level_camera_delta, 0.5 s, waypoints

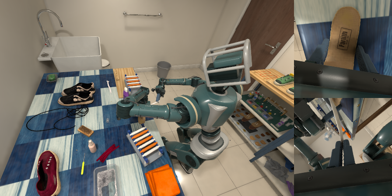R 166 780 789, -23 24 -94, 44 89 12, 5. L 42 839 678, -1 97 -25, -100 0 2, 60. Base. Camera 1594, 7 69 72, 100 -10 0

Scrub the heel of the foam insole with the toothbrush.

R476499493500499499495 L500500500500500500495 B500500500
